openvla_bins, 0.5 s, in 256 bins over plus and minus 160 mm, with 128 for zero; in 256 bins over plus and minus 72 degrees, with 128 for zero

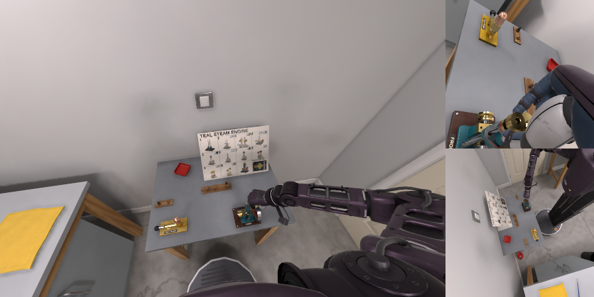R 129 250 627, 1 66 75, -95 -24 22, 10, tips 12 23 104, 13 55 105, 6 37 55, -8 34 50, -18 33 44. Base. Camera 829, 0 -66 -75

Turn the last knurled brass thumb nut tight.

127 128 128 129 69 63 32 128 128 128 128 128 128 128 128 128 128 128 128 128 128 128 128 128 128
